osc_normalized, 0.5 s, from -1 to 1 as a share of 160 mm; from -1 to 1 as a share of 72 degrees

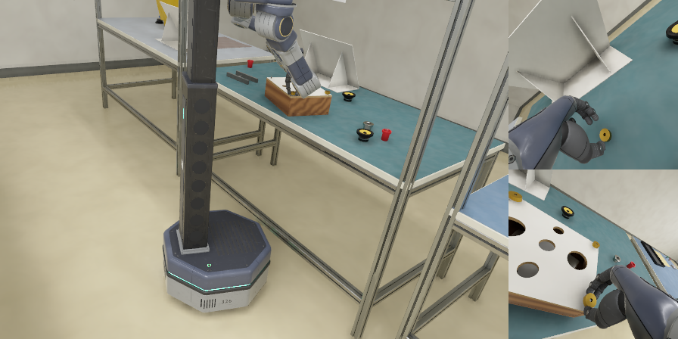R 349 157 935, 0 0 -100, 99 -16 0, 18, tips 13 29 125, 24 62 126, 6 61 125, -10 43 56, -22 42 51. L 543 595 877, 0 0 -100, -91 -42 0, 38, tips 15 -20 125, 24 -73 126, 6 -73 125, -10 -40 66, -21 -39 59. Base. Camera -399 -1528 1502, 30 83 -48, 95 -28 10

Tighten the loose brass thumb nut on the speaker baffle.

[-0.002, 0.002, -0.004, 0.000, 0.004, 0.678, 0.39, -0.018, -0.076, 0.009, 0.003, 0.054, 0.004, -0.001, 0.048, 0.006, 0.000, 0.000, 0.000, 0.000, 0.000, 0.000, 0.001, 0.001, -0.001, 0.000, 0.000, 0.000, 0.20, 0.000, 0.000, 0.000, 0.000, 0.000, 0.000, 0.000, 0.000, 0.000, 0.000, 0.000, 0.000, 0.000, 0.000, 0.000, 0.000, 0.000, 0.000]
